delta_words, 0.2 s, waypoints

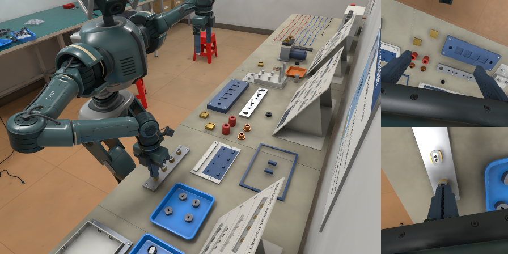R -146 681 645, 0 100 0, 86 0 -51, 2. L 39 403 1092, 0 100 0, 39 0 92, 110. Base. Camera 725, -2 60 80, 100 3 0

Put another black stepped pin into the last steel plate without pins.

R down 4 close 2 L right 0
